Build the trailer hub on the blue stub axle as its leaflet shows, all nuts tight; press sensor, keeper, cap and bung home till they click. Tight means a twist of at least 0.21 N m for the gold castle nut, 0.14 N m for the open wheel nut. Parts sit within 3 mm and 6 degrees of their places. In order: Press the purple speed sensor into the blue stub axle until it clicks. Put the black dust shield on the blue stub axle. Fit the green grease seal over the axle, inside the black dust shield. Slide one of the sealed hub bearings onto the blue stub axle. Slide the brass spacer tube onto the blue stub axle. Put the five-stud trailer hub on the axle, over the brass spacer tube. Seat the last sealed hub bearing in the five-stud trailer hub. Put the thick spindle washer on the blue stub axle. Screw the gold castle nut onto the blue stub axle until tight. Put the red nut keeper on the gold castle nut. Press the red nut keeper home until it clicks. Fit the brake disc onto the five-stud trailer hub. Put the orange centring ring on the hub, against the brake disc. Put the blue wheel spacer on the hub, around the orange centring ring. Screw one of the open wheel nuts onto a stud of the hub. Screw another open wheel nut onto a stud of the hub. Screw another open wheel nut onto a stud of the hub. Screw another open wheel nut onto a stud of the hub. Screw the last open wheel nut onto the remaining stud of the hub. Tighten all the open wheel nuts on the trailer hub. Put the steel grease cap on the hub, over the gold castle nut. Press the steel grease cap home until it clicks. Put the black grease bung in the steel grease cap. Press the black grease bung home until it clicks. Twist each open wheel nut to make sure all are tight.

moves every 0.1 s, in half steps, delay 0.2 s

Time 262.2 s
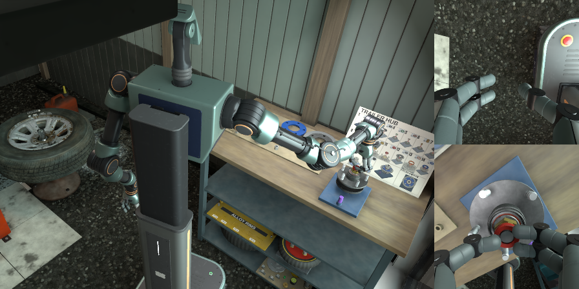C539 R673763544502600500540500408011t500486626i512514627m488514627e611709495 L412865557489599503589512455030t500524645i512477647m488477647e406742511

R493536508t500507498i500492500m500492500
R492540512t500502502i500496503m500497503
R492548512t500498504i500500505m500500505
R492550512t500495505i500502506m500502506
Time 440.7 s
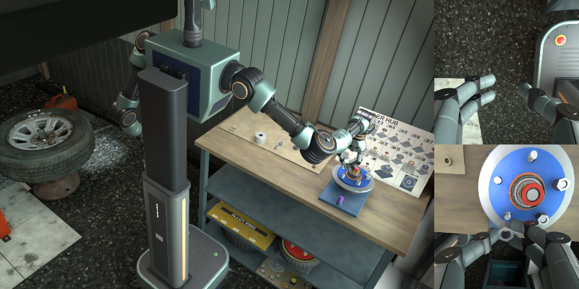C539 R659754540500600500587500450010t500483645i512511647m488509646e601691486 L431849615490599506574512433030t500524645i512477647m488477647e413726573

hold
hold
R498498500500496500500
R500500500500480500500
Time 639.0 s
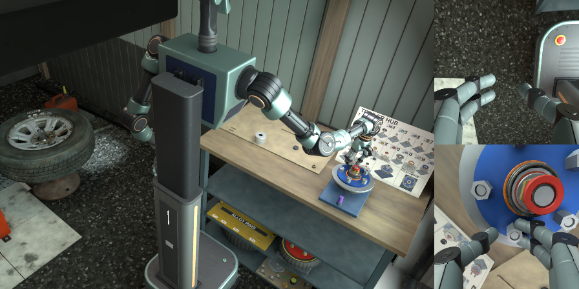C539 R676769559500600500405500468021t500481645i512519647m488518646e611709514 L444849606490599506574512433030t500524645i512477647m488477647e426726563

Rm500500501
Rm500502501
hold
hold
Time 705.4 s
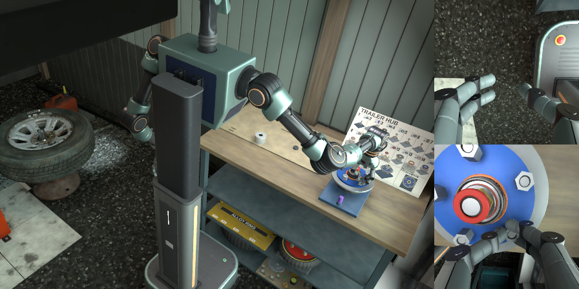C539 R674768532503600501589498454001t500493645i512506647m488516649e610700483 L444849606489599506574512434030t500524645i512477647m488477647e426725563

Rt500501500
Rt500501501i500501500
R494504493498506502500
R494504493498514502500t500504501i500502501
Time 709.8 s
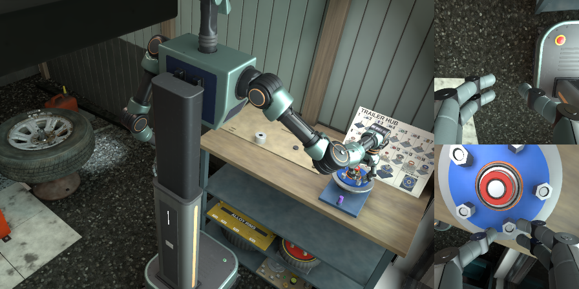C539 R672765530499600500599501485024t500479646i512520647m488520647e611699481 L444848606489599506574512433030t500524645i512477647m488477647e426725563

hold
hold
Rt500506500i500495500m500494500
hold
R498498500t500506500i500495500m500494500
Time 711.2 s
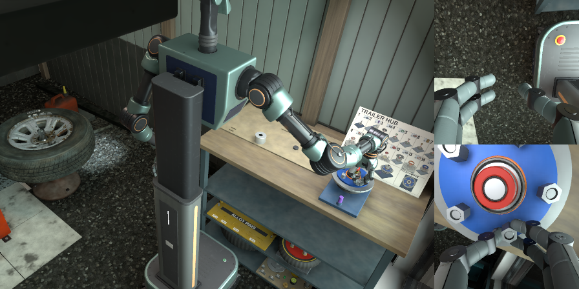C539 R672769530500600500599500486005t500489644i512513646m488511646e610701482 L444848606489599506574512433030t500524645i512477647m488477647e426725563

hold
Rt500521489i500481492m500482492
Rt500523487i500480491m500481491
Rt500526485i500478490m500479490
Rt500520489i500480491m500489493
Rt500518490i500479491m500498499
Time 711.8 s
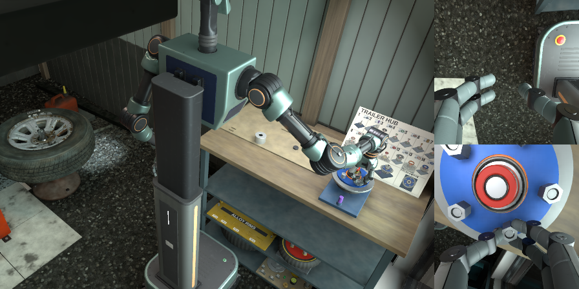C539 R672768530499600499599500487002t500491643i512515646m488504645e610700482 L444848606490599506574512433030t500524645i512477647m488477647e426725563

Rt500485509i500499501m500519509
Rt500480512i500509506m500518509
Rt500475514m500520510
Rt500474513i500510504m500522509
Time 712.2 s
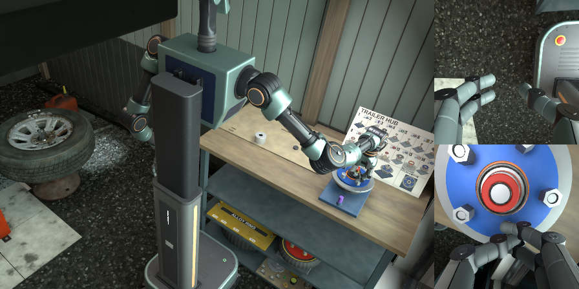C539 R672768531500600500599500487000t500508633i512500641m488492638e610700482 L444849606490599506574512433030t500524645i512477647m488477647e426726563

Rt500475511i500509504m500522509
Rt500475510i500508503m500523508
Rm500523509
Rt500478508i500502501m500522508
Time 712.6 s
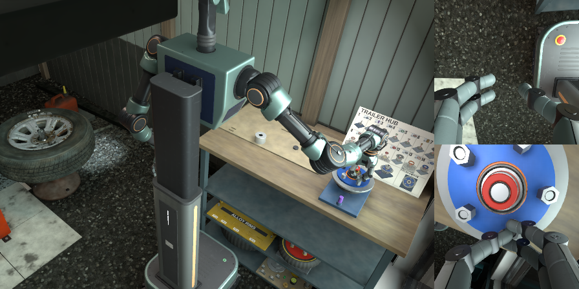C539 R672766531501600501599500486000t500498640i512509646m488501642e610700482 L443849606490599506574512433030t500524645i512477647m488477647e426725563

Rt500497501i500498499m500521508
Rt500509497i500496498m500522508
Rt500512496m500522508
Rm500522509
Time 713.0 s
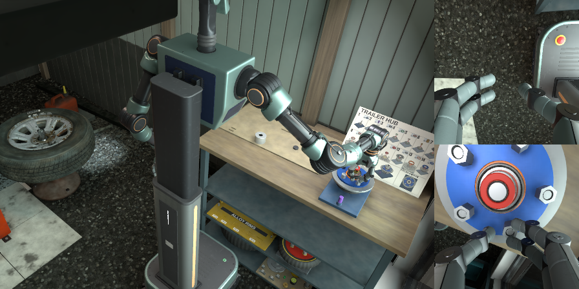C539 R672766531500600500599500486017t500476649i512514648m488507644e610700482 L444849606490599506574512433030t500524645i512477647m488477647e426726563

Rt500504499m500522509
Ri500497499m500523509
R499518494t500497500i500502499m500528508
R499512494m500530507
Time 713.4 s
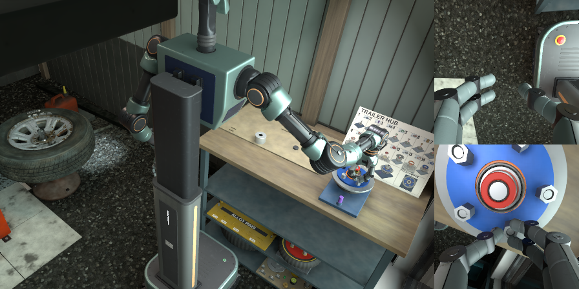C539 R672766531501600500599499486005t500488645i512512647m488508644e610700482 L443849606490599506574512433030t500524645i512477647m488477647e426726563

R501504496i500502499m500530507
R503498495i500500499m500528506
R503490495
R500478498m500492497
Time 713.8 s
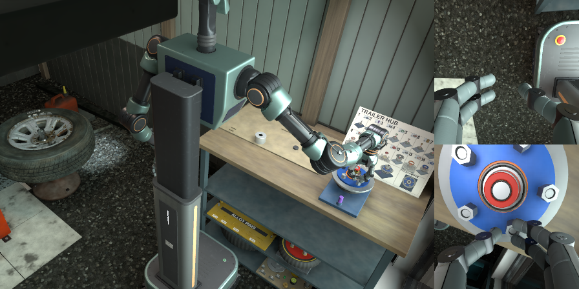C539 R671765531500600500599500486013t500485646i512516647m488515647e610699481 L444849606490599506574512433030t500524645i512477647m488477647e426726563

R496474499m500480495
Rm500480495
Rm500488497
hold
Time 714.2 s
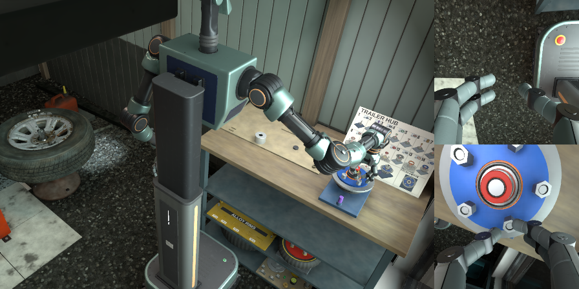C539 R672763530499600500599501486019t500485645i512515646m488527650e611697480 L444848606489599506574512433030t500524645i512477647m488477647e426725563

hold
R500498500
hold
R498496500
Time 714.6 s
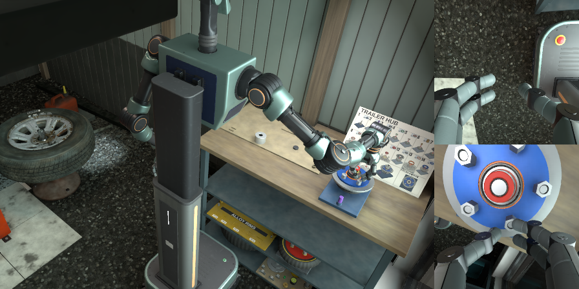C539 R672762530499600500599501486013t500485645i512515646m488515647e611696480 L444848606489599506574512433030t500524645i512477647m488477647e426725563

hold
R498498500
hold
hold
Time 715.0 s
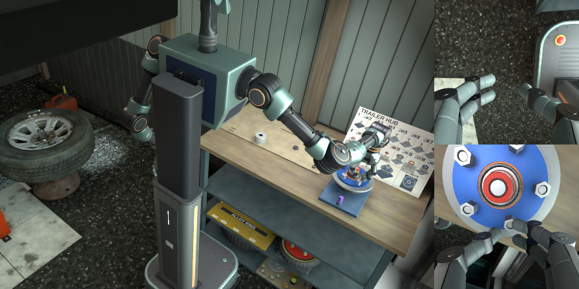C539 R672762530499600500599501486013t500485645i512515646m488515647e612696480 L444848606489599506574512433030t500524645i512477647m488477647e426725563

R492478502500506500500t500496500i500503501m500503500
R486462503500516500500t500494500i500505501m500505500
R478466503500536500500
R469486507500556500500i500503500
R465496510500566498500
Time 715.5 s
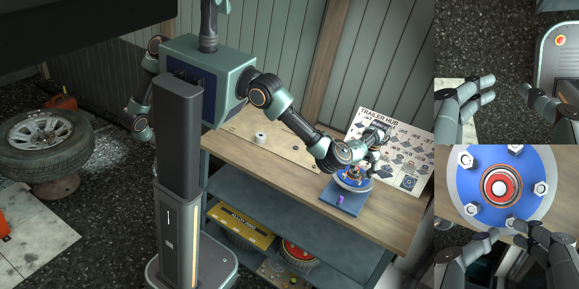C539 R671758531499600500598501481018t500482646i512517647m488517647e612694478 L444848606489599506574512433030t500524645i512477647m488477647e426725563

R468498513500568498500
R469498517500566500500
R472498522502566500500
R475498526500568500500
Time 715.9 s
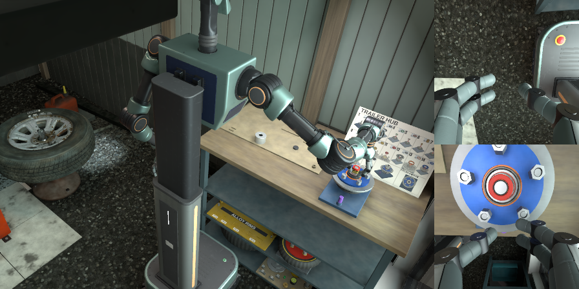C539 R665757532501600500581499441024t500479646i512520647m488520647e612691474 L444848606489599506574512433030t500524645i512477647m488477647e426725563

R477502527500566500500
R483522524500552500500
R487544515500534500500
R493556508500518500500
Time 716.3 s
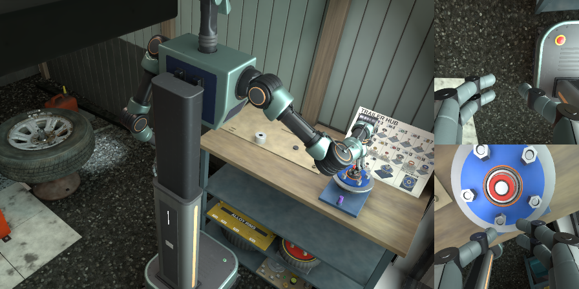C539 R660757538501600500545500411024t500479646i512520647m488520647e610695476 L444848606489599506574512433030t500524645i512477647m488477647e426725563

R497552503
R498532500
hold
R498498498
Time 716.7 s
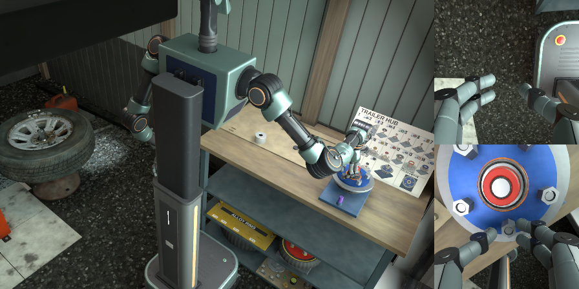C539 R659768540500600500529500404024t500479646i512520647m488520647e606704481 L444848606489599506574512433030t500524645i512477647m488477647e426725563

hold
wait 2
Rt500505500i500495500m500494500
hold
Rt500505500i500495500m500494500
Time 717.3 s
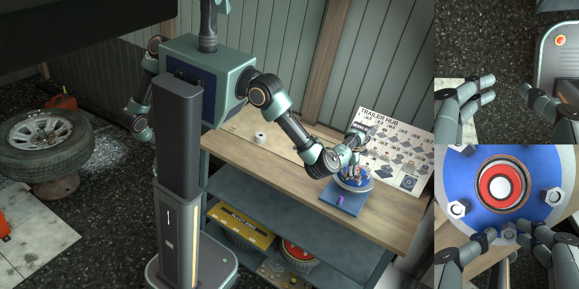C539 R659769540501600500530500404024t500479646i512520647m488520647e605705481 L444848606489599506574512433030t500524645i512477647m488477647e426725563

Rt500505500i500500499m500494500
Rt500505500i500501500
Rt500510496i500491497m500492497
Rt500523488i500479492m500481491
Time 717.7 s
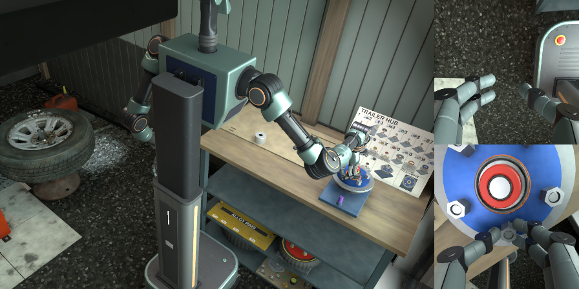C539 R659769540500600500530500405012t500485646i512516647m488513647e605705481 L444848606489599506574512433030t500524645i512477647m488477647e426725563

Rt500528482i500474488m500477487
Rt500521488i500480492m500484492
Rt500520489
hold
Ri500480491
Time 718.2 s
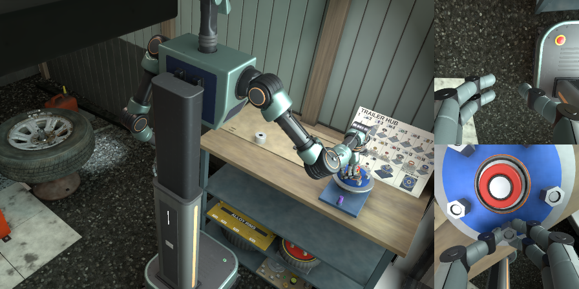C539 R659769540501600499530499405004t500489644i512514646m488508646e605705481 L444848606489599506574512433030t500524645i512477647m488477647e426725563

Rt500518490m500486493
Rt500518491i500481492m500487494
Rt500517491
Rm500487494
Ri500483492
Rt500516492
hold
R500494500t500508497i500492497m500495498
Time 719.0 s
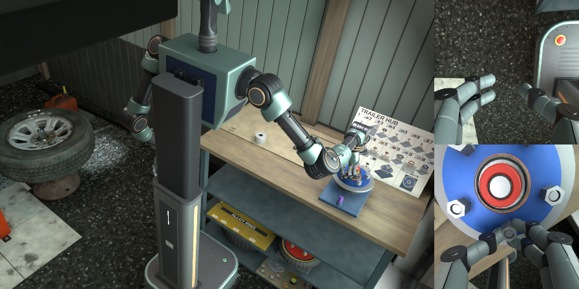C539 R659769540501600499530499405002t500491644i512513647m488507645e605705481 L444848606489599506574512433030t500524645i512477647m488477647e426725563

R500486500t500499500i500500501m500501500
R500478500t500498500i500502500m500503500
R500474500i500502500m500503500
R498476498
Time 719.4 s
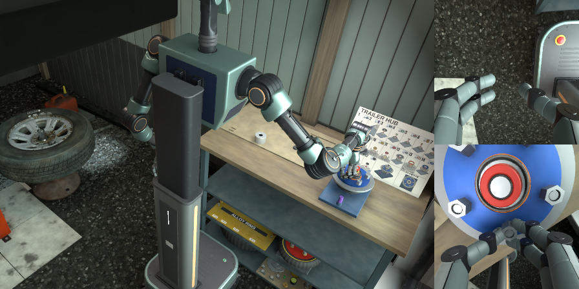C539 R659768540500600500530500405003t500490644i512513647m488507645e606705481 L444848606489599506574512433030t500524645i512477647m488477647e426726563

R496480501
R498484500t500499500m500503500
Rt500498501m500504501
Rt500497502i500499500m500504501
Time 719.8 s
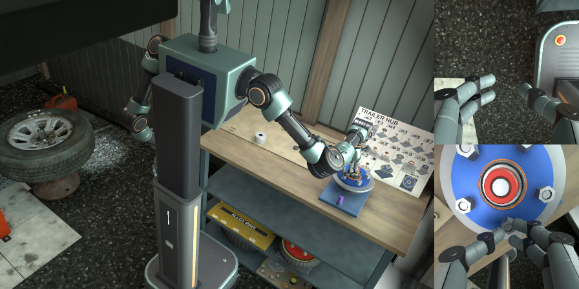C539 R659764540501600500530500405006t500489644i512515647m488509645e607702479 L444848606489599506574512433030t500524645i512477647m488477647e426725563

hold
Rt500498501
hold
Rt500499500m500501500
R496498499
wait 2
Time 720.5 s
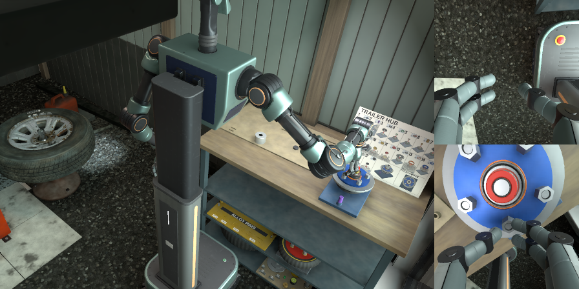C539 R659763540501600500530500405012t500485646i512514647m488514646e608701479 L444848606489599506574512433030t500524645i512477647m488477647e426725563

hold
R498508500500498500500t500494500i500506499m500506500
R498520502
R498526502500498500500i500505500
R498526500
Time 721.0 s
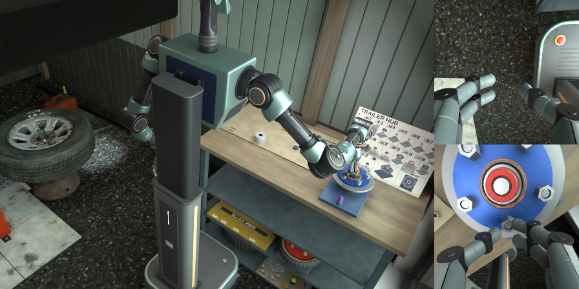C539 R659764540500600500530500405015t500484646i512515647m488515646e607701479 L444848606489599506574512433030t500524645i512477647m488477647e426725563

R498516498
R498504498
hold
hold
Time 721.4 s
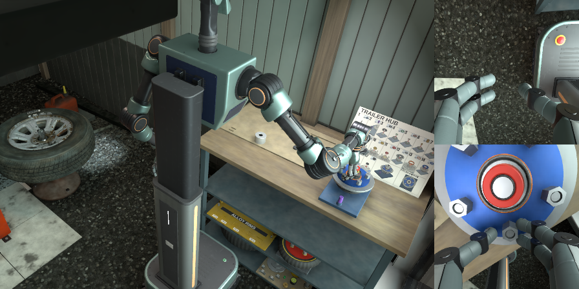C539 R659769540500600500531500405024t500479646i512520647m488520646e605705481 L444848606489599506574512433030t500524645i512477647m488477647e426725563

R500498500500498500500
hold
R500498500
hold
hold
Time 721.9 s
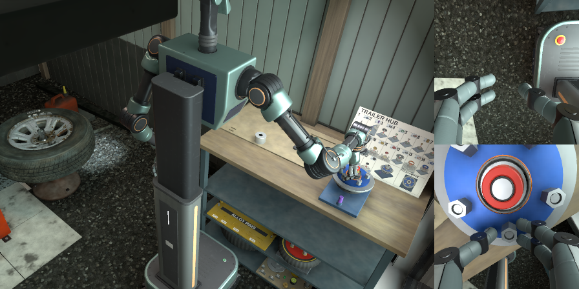C539 R659769540500600500532500405024t500479646i512520647m488520646e606705482 L444848606489599506574512433030t500524645i512477647m488477647e426725563

hold
Rt500505500i500495500m500492500
Rm500490500
Rt500505500i500494500m500495500
Rt500505500i500494500m500498500
Rt500503500i500499500
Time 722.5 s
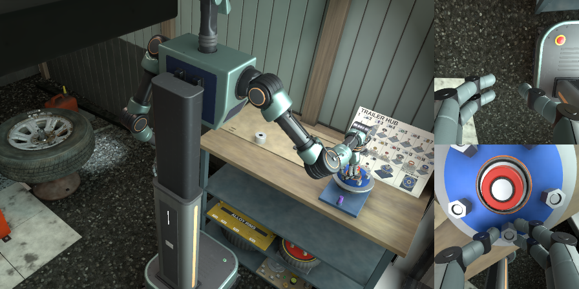C539 R659769540500600500532500405015t500483646i512517647m488514647e606705482 L444848606489599506574512433030t500524645i512477647m488477647e426725563

Rt500511496i500492497m500491497
Rt500523488i500482492m500480492
Rt500527484i500477489m500476489
Rt500523486i500480490m500479490
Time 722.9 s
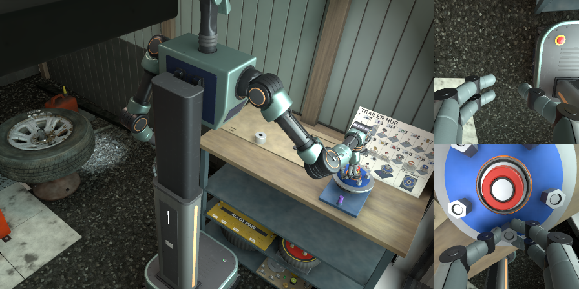C539 R659769540500600500532500405005t500489645i512512646m488511646e606705482 L444848606489599506574512433030t500524645i512477647m488477647e426725563

Rt500522487i500481491
Rt500520489i500483492m500482492
Rt500518491i500485493m500485493
Rt500516492i500487494m500487494
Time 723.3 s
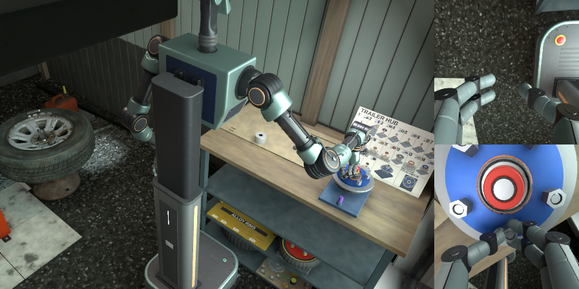C539 R659769540500600500532500405000t500492643i512508645m488507645e606705482 L444848606489599506574512433030t500524645i512477647m488477647e426725563

Rt500514493i500489495m500488494
Rt500512494i500491496m500490495
Rt500510495i500493497m500492496
Rt500509496i500494497m500493497
Rt500508497i500494498
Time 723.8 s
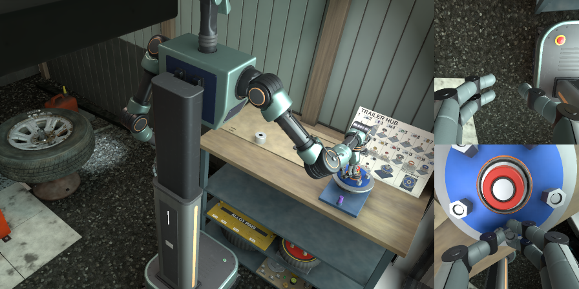C539 R659769540500600500532500405000t500492643i512508645m488506645e606705482 L444848606489599506574512433030t500524645i512477647m488477647e426725563

R498498500500506500500i500495498m500494498
R498498500500518500500t500508497
R500500500502526500500t500507497i500495498m500495498
R500500500502528500500t500505498i500497499m500496499
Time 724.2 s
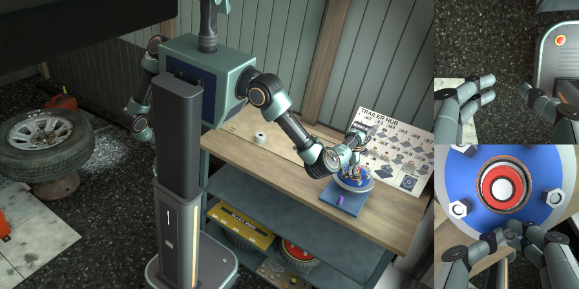C539 R659769540500600500531500405000t500491644i512508645m488506645e606705482 L444848606489599506574512433030t500524645i512477647m488477647e426725563

R500500500500528500500t500503499i500498500m500497499
R498498500500530500500t500502499i500499500m500497499
R498498500500524500500t500501499i500501500m500497499
Rm500497499
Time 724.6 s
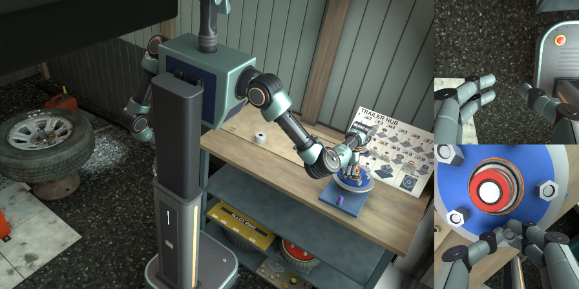C539 R660769540500600500512500401001t500490645i512508645m488508646e606705482 L444848606490599506574512433030t500524645i512477647m488477647e426725563

Rt500501500
Rt500504499i500498500m500496499
Rt500507498i500495499m500493498
Rt500508497i500494498m500493497
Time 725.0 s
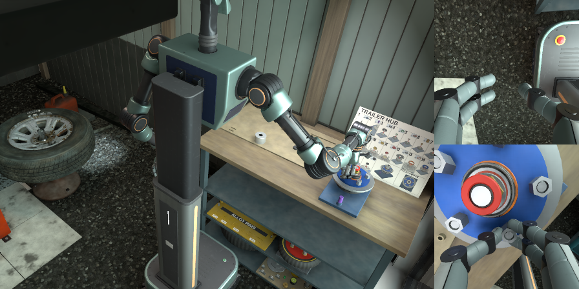C539 R660769540500600500501500400003t500489645i512509646m488509647e606705482 L444848606489599506574512433030t500524645i512477647m488477647e426725563

Rt500506498i500496499m500494498
Rt500504498i500498499m500498498
Rt500503499i500499500m500497499
Rt500502499
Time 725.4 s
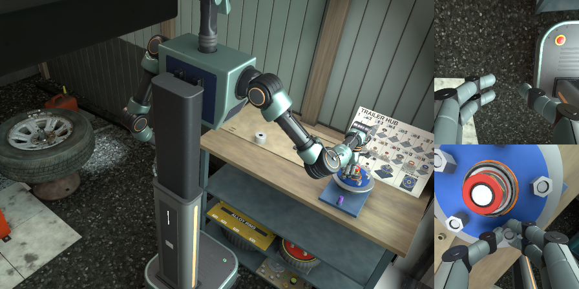C539 R660769540500600500502500400001t500490645i512508646m488508646e606705482 L444848606489599506574512433030t500524645i512477647m488477647e426725563

Ri500499500m500497500
R498498498500504500500t500501500i500500499m500498500
R498498498500512500500i500501500m500500499
R498498500500514500500m500498499
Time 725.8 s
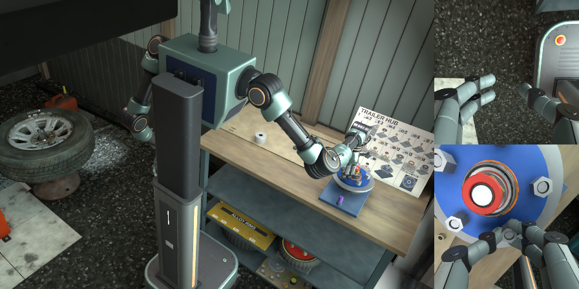C539 R660769540500600500501500400002t500489645i512509646m488508647e606705482 L444848606489599506574512433030t500524645i512477647m488477647e426725563

hold
Rm500498500
Rt500501500
R500500498
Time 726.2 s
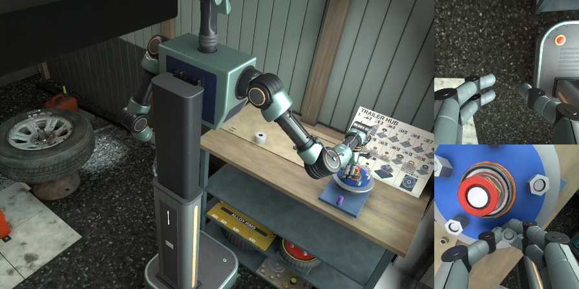C539 R660769540500600500495500400004t500489646i512510646m488509647e606705482 L444848606489599506574512433030t500524645i512477647m488477647e426725563

hold
Rm500499500
Rt500501500m500501500
Rt500499500i500502500m500502500
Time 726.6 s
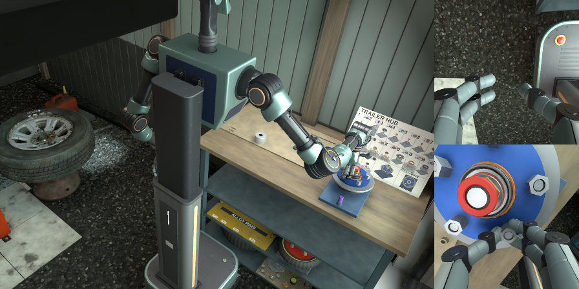C539 R660769540500600500495500400004t500488646i512510646m488509647e606705482 L444848606489599506574512433030t500524645i512477647m488477647e426725563

Rt500497500i500503500m500504500
Rt500496500i500505500m500505500
Rt500493499i500508500m500508499
Rt500493499i500509500m500508499
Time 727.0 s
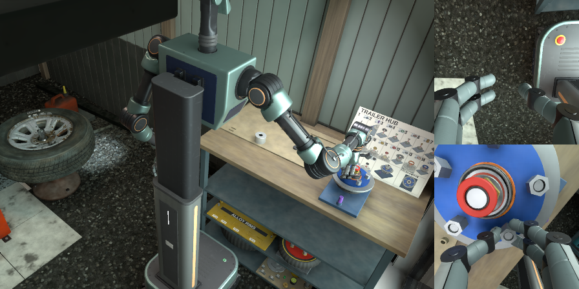C539 R660769540500600500495500400008t500486646i512512646m488512647e606705482 L444848606489599506574512433030t500524645i512477647m488477647e426725563

hold
Ri500502500m500503500
hold
hold
